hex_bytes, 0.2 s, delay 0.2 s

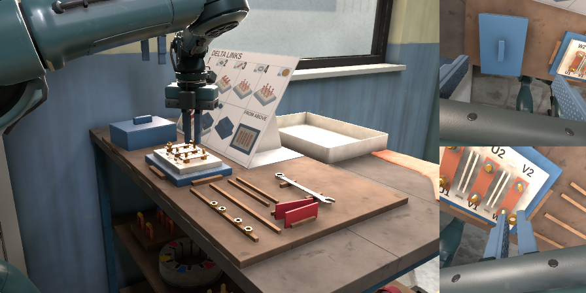R -61 247 820, 0 100 -1, 97 0 -25, 12. L -190 90 1097, 0 100 0, 53 0 -85, 110. Base. Camera 355, 0 31 95, 100 0 0

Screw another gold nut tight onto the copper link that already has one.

9927888057EA80B660EBA800800800800800800000800800800
